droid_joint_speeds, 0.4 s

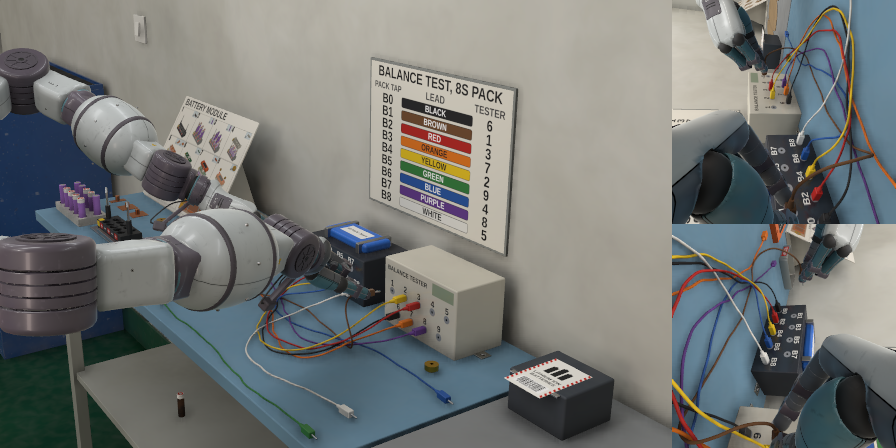R joints -28 107 55 98 112 -16 -80, 868 -454 112, 77 -20 -61, 30 95 7, 0, tips 19 44 153, 25 69 155, 9 56 78. L joints 144 22 -116 100 30 -33 28, 875 -131 110, 78 6 -62, -15 99 -9, 0, tips 20 -44 153, 24 -71 155, 9 -56 78. Torso joints 275. Base. Camera -26 -1702 763, 53 78 -32, 83 -56 0

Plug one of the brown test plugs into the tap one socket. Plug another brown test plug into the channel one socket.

[-0.69, 0.13, 0.73, -0.40, 1.09, -0.52, -1.41, 1.00, 0.002, 0.012, -0.007, 0.003, -0.012, -0.007, 0.000, 0.000, 0.000, -0.06, -0.10, -0.08, -0.30, 0.04, 0.51, -0.19, 1.00, 0.000, -0.008, -0.001, 0.001, 0.007, -0.002, 0.000, 0.000, 0.000, 0.000, 0.000, 0.000, 0.000]
